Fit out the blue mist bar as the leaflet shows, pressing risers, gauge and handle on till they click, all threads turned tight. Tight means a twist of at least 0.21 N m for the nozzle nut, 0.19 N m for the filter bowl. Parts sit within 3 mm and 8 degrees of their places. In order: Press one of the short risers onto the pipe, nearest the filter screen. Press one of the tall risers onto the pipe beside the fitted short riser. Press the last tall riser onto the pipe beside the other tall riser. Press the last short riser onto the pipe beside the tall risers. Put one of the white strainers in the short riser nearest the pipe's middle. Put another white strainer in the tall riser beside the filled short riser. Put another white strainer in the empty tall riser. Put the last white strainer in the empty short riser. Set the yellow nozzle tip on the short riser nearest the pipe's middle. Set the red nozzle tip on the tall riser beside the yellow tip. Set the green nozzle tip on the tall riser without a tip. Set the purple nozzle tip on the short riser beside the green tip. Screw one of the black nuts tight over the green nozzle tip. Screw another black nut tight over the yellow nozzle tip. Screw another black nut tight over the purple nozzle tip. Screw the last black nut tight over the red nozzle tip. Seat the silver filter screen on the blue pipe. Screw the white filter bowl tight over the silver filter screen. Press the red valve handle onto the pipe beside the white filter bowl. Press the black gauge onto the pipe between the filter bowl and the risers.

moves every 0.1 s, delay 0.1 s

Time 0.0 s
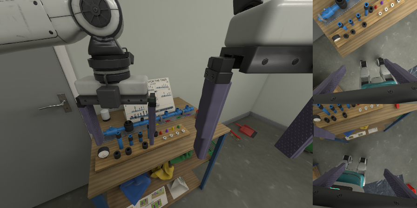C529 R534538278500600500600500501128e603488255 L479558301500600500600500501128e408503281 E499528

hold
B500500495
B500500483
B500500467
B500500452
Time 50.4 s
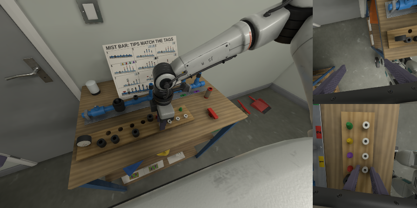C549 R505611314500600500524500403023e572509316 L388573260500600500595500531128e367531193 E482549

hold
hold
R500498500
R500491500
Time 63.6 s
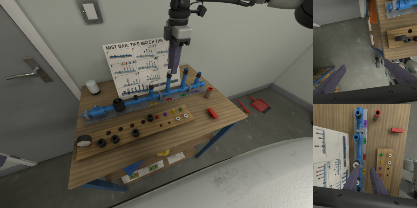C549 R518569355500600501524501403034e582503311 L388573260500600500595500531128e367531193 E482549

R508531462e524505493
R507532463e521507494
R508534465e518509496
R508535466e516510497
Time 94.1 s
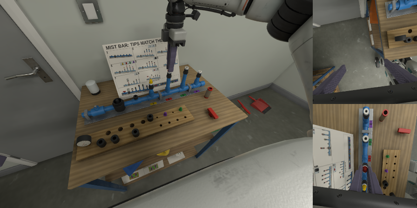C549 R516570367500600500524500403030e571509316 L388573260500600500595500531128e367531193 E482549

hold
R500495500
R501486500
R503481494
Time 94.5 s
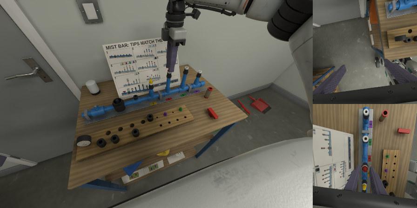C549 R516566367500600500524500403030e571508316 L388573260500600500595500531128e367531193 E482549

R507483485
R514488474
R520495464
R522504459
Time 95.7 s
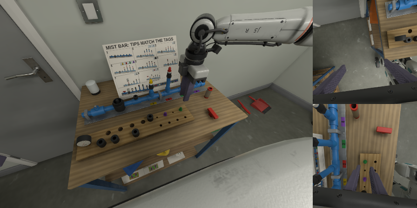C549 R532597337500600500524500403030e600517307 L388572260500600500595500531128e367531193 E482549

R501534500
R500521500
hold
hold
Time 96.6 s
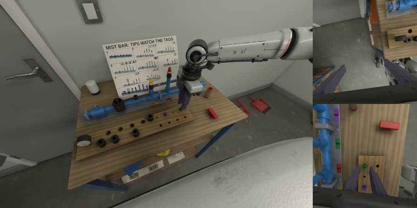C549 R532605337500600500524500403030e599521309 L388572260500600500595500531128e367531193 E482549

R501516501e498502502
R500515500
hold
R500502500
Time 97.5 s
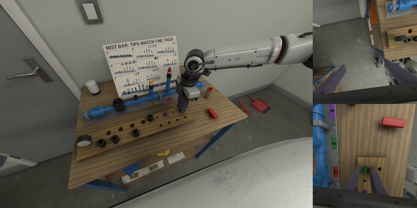C549 R532611337500600500524500403015e598523310 L388573260500600500595500531128e367531193 E482549

hold
hold
R500495500
R500486500
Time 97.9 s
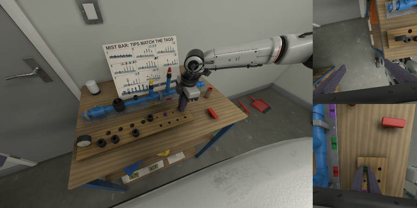C549 R532610337500600500524500403012e599522310 L388573260500600500595500531128e367531193 E482549

R500475501
R500466502
R502460506
R502456511
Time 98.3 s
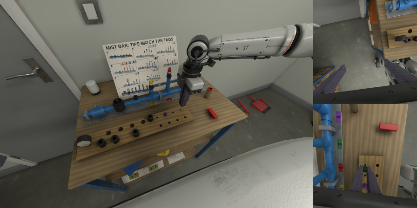C549 R532596339500600500524500403012e600518308 L388573260500600500595500531128e367531193 E482549

R503456517e496483497
R504459522e492483499
R505463528
R506467534
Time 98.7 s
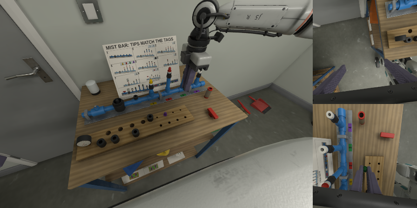C549 R534578349500600499524499403012e597511307 L388573260500600500595500531128e367531193 E482549

R507471538
R507476540
R508481541
R508486541
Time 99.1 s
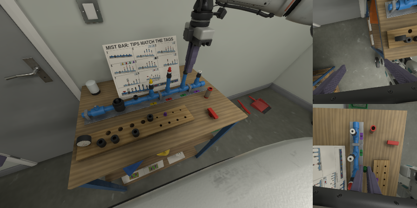C549 R538565368499600499524499403012e587509311 L388573260500600500595500531128e367531193 E482549

R506496533
R504508521
R502511510
R501506504
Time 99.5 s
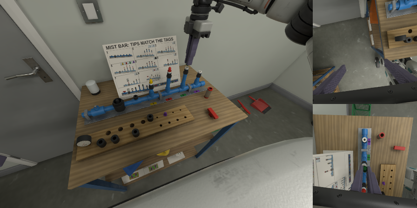C549 R539567376500600499524499403012e581510314 L388573260500600500595500531128e367531193 E482549

hold
hold
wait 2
R500502499
R500504499
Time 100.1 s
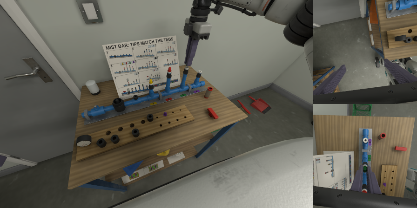C549 R539568376500600500524500403012e581511314 L388573260500600500595500531128e367531193 E482549

R500505500
R500506500
R500506500
R500505500
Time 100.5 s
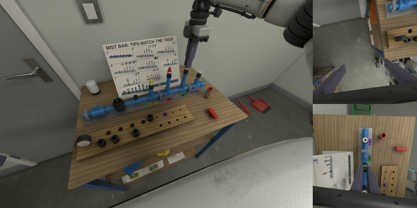C549 R539570376500600500524500403012e582512315 L388573260500600500595500531128e367531193 E482549

R500505500
R500508501
R500500501
hold
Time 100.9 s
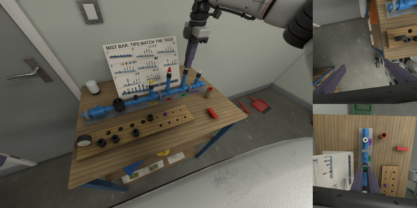C549 R539570376500600500524500403012e581512315 L388573260500600500595500531128e367531193 E482549

hold
hold
hold
hold
R500501500500500500518
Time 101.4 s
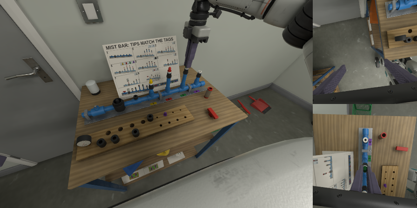C549 R539570376500600500524500403012e581512315 L388573260500600500595500531128e367531193 E482549

hold
hold
R500500500
R500497500
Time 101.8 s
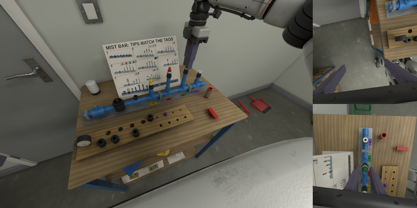C549 R539570376500600500524500403030e581512315 L388573260500600500595500531128e367531193 E482549

R500489500
R498483498
R494482490
R489486482
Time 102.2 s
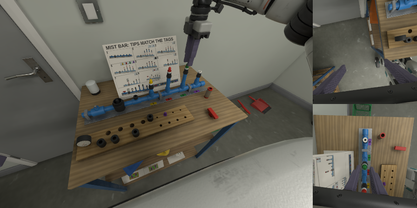C549 R538564374500600500524500403030e581509314 L388573260500600500595500531128e367531193 E482549

R483494471
R478502462
R475507458
R474511458
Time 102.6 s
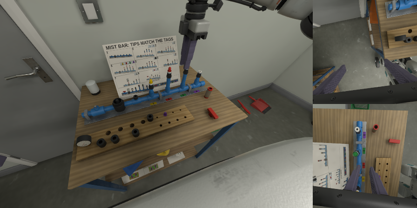C549 R527565357500600501524500403030e586508311 L388573260500600500595500531128e367531193 E482549

R475515458e505498497
R475519459e502498498
R477525462e499502501
R479531466499500501500e497506504
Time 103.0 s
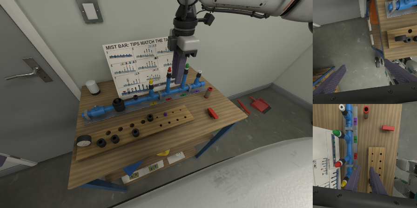C549 R518573341501600501524501403030e587507311 L388572260500600500595500531128e367531193 E482549

R483538472e496509506
R486543478
R490546484
R494546490
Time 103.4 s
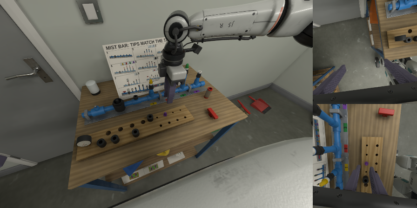C549 R512594330500600500524500403030e584513314 L388573260500600500595500531128e368531193 E482549

R497539495
R499528497
R500514499
hold
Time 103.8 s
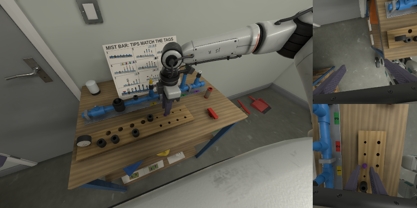C549 R511604329500600500524500403030e583518316 L388573260500600500595500531128e367531193 E482549

hold
hold
R500501500
R500507501
R500514501
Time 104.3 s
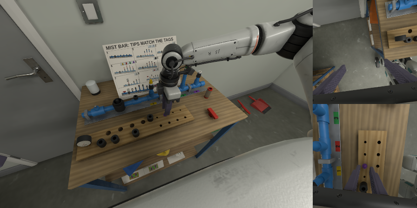C549 R511607329500600500524500403030e583519316 L388573260500600500595500531128e367531193 E482549

R500516501e496503502
R500514500
R500508500
hold
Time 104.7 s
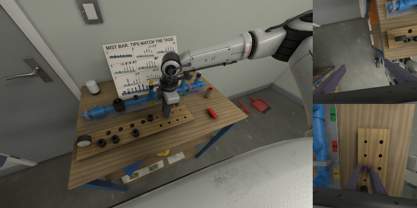C549 R511611330500600500524500403030e582521317 L388573260500600500595500531128e367531193 E482549

R500500500
R500500500500500500470
hold
R500500500
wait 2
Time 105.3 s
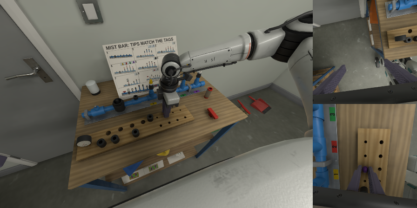C549 R511612330500600500524500403012e582521317 L388573260500600500595500531128e367531193 E482549

hold
R500498500
R500490500
R503482501
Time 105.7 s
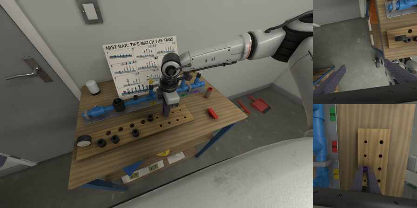C549 R511609330500600500524500403012e582520317 L388573260500600500595500531128e367531193 E482549

R512478507
R522477514
R531476521
R537476525
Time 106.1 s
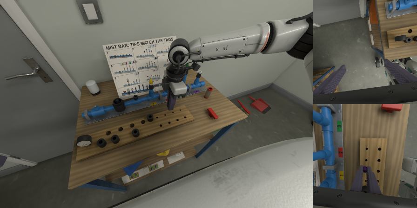C549 R522598337499600500524500403012e591518313 L388573260500600500595500531128e367531193 E482549

R538477528
R537478530e518496488
R536479532
R535480534
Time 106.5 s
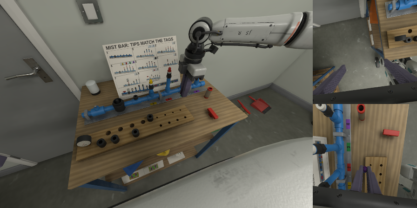C549 R537589349499600500524500403012e600516307 L388573260500600500595500531128e367531193 E482549

R534480536
R532481538
R530482539
R528483541
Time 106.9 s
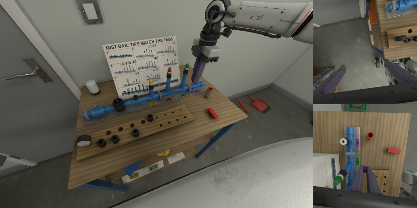C549 R553579368499600499524499403012e599516308 L388573260500600500595500531128e367531193 E482549

R526487543
R523491542
R516500533
R510509522
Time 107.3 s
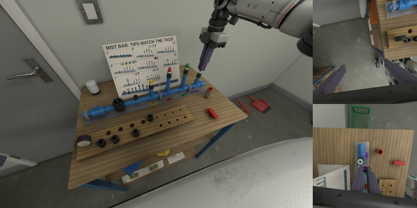C549 R562577382499600499524499403012e589517313 L388573260500600500595500531128e368531193 E482549

R504508511
R501503503
hold
hold
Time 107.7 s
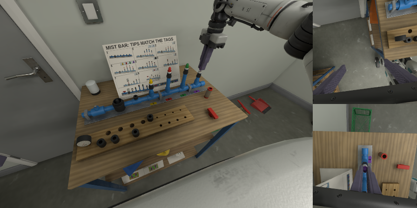C549 R563579385500600500524500403012e588518314 L388573260500600500595500531128e367531193 E482549

hold
R500502500
R500503500
R500504501
R500505500
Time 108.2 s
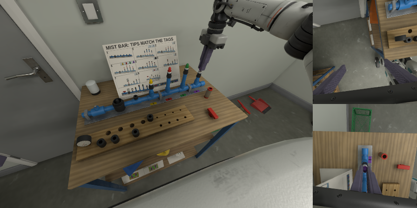C549 R563580385500600500524500403012e588518314 L388573260500600500595500531128e367531193 E482549

R500506500
R500506500
R500505500
R500500500
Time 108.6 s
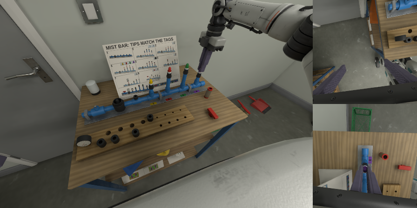C549 R563582385500600500524500403012e588519314 L388573260500600500595500531128e367531193 E482549

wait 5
R500500500500500500518
hold
hold
hold
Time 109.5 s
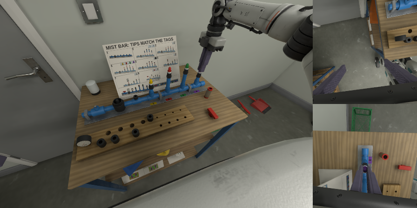C549 R563582385500600500524500403030e588519314 L388573260500600500595500531128e367531193 E482549

hold
hold
R500500500500500500516
R500493500
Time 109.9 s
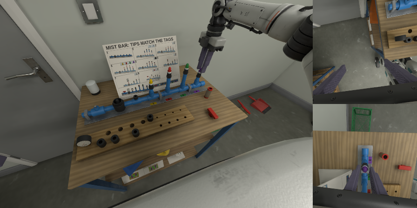C549 R563582385500600500524500403046e588519314 L388573260500600500595500531128e367531193 E482549

R500484499
R497481492
R493483484
R488490472
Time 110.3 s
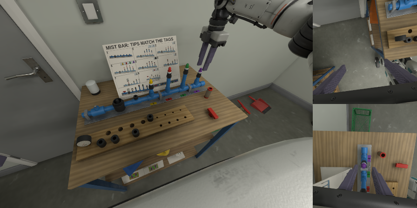C549 R561574381500600500524500403046e590516312 L388573260500600500595500531128e368531193 E482549

R482498461
R477504457
R473508456
R471512457
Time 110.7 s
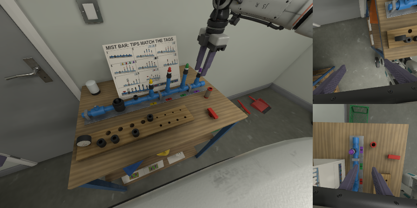C549 R550576361500600501524501403046e601516306 L388573260500600500595500531128e367531193 E482549

R469513459e505499496
R467514462e499497500
R465515464
R462517466
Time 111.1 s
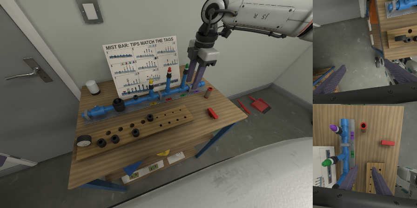C549 R537582346500600501524501403046e601515306 L388573260500600500595500531128e367531193 E482549

R461517468
R459516472
R458517474e471496514
R457517476e467496514
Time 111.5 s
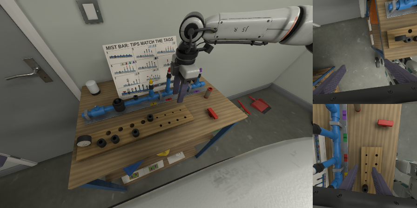C549 R519589333501600500524500403046e590514312 L388573260500600500595500531128e367531193 E482549

R456517479e463499514
R455519482
R455520485
R463520488
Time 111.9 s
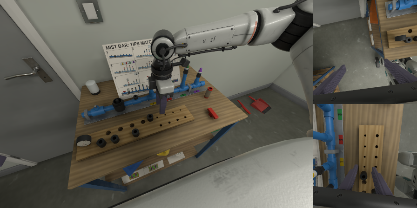C549 R497599324501600500524500403046e572515318 L388572260500600500595500531128e368531193 E482549

R474519492
R486513497
hold
R500500500
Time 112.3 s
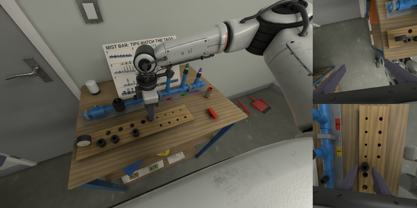C549 R492603323500600500524500403046e564518320 L388572260500600500595500531128e367531193 E482549

hold
R500500500
R500506501
R501514501
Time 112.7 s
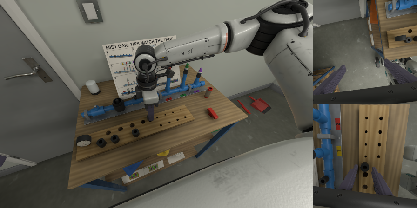C549 R492605323500600500524500403046e565518320 L388572260500600500595500531128e367531193 E482549

R501518501
R500518500
R500513500
hold
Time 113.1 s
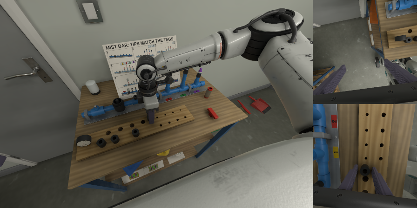C549 R492611323500600500524500403046e564522321 L388572260500600500595500531128e367531193 E482549

hold
R500500499500500500460
R500500500500500500460
R500500500500500500460
hold
R500500500500500500460
